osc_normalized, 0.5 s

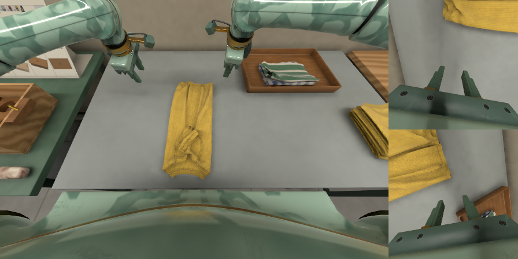R 598 -126 937, 30 -1 -95, 94 -18 29, 45. L 573 207 933, 29 0 -96, -95 13 -28, 42. Base. Head 0 63. Camera 164 0 1270, 45 0 -89, 0 -100 0

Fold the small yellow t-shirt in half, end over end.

[0.081, 0.118, -0.196, -0.008, 0.170, 0.062, 0.19, 0.144, -0.327, -0.190, 0.000, 0.170, 0.037, 0.18, 0.000, 0.000, 0.000, 0.000, 0.000]
